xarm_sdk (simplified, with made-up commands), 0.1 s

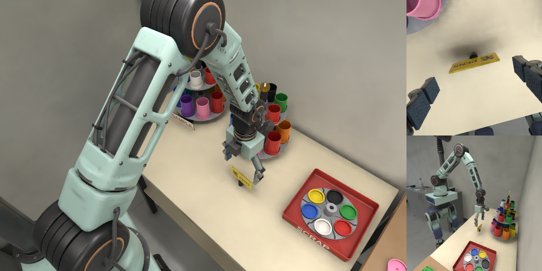R 467 109 110, 0 -1 -100, 11 -99 0, 114. Base. Camera 114 -249 905, 33 53 -78, 81 -58 -6
arm.set_servo_cartesian([466.7, 108.6, 109.6, 179.7, 0.3, 6.2])
arm.set_gripper_position(702)
base.move(0.0, 0.0, 0.0)

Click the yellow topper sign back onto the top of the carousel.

arm.set_servo_cartesian([466.8, 108.5, 106.7, 179.7, 0.3, 6.1])
base.move(-0.1, -0.2, 0.0)
